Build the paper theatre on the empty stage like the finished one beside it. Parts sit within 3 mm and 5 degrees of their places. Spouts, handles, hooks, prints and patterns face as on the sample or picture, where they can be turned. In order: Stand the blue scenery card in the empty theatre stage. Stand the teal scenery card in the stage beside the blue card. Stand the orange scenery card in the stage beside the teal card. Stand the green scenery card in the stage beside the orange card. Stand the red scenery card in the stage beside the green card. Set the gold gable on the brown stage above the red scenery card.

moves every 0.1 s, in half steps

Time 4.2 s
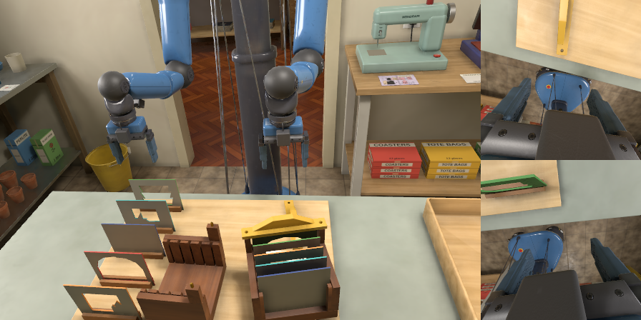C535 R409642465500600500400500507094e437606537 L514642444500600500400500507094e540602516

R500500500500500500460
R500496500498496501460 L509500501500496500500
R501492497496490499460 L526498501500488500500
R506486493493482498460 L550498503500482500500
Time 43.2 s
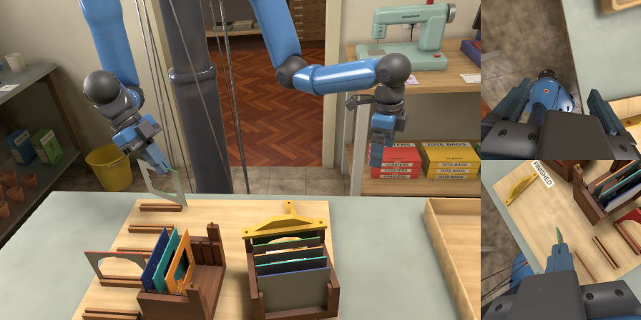C535 R444620417545585472443503418001e402609502 L578642445500600500444500417094e528602504

R535470438500536500500
R535472438499534498500
R535476438499534498500
R531478440502536499500
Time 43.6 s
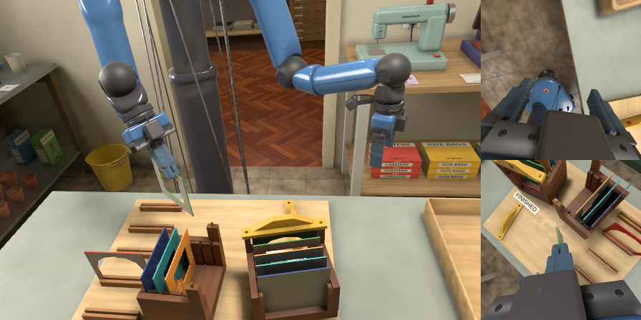C535 R452615403537585461424504436001e407607491 L578642445500600500444500417094e528602504

R531478438500536500500
R528482437499536498500
R526484437499536498500
R522486437500534500500
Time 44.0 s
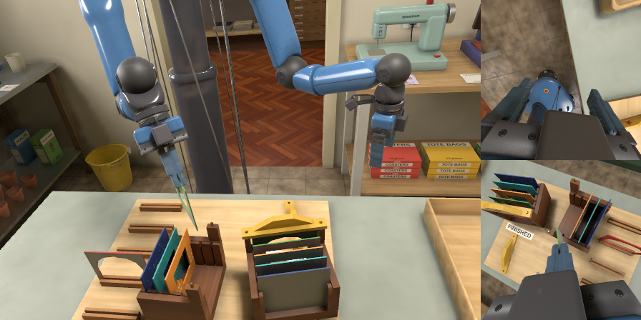C535 R458611389525585453409505459001e414602479 L578642445500600500444500417094e528602504

R518488434500534500500
R516492432501536502500
R510494435499536503500
R503496437499534503500
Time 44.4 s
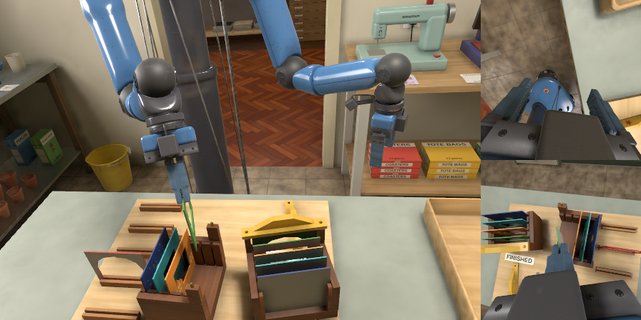C535 R461609374511585448401504485001e422596468 L578642445500600500444500417094e528602504

R496500442499534503500
R490502448499532503500
R488504455499530503500
R488510466499524503500
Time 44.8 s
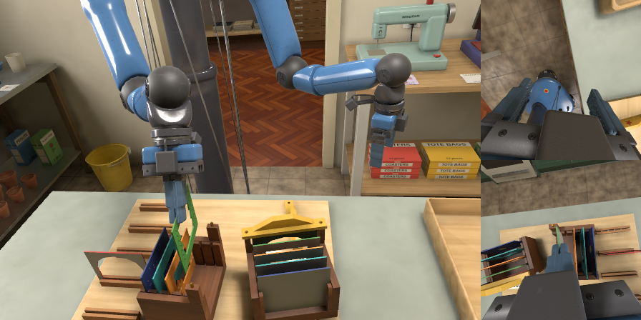C535 R460610362496585447401501510001e427589459 L578642445500600500444500417094e528602504

R491512476499516503500
R493506488499508503500
hold
R501500502500500500500
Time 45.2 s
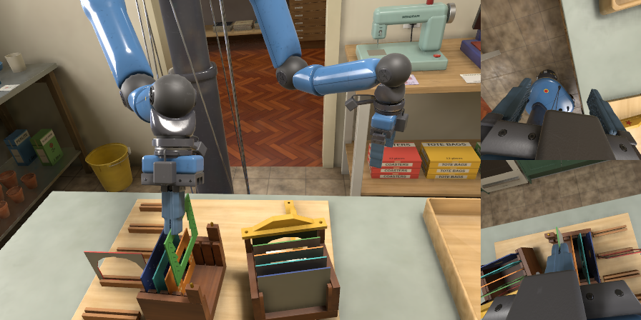C535 R458611359490584447402500518001e428587457 L578642445500600500444500417094e528602504

R501500502
R500502500
R501512502
R501524504502500499500
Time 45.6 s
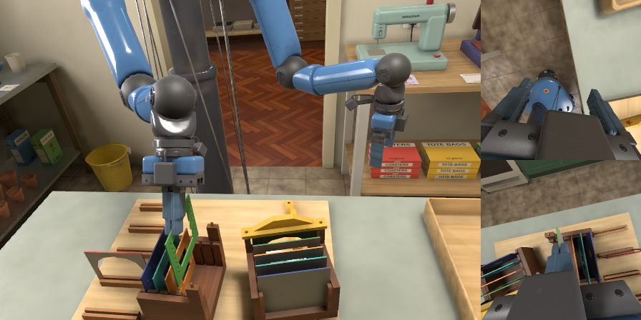C535 R458613359490584447402500518001e428587457 L578642445500600500444500417094e528602504

R501528504
R501528502502500499500
R501524502
R500518500
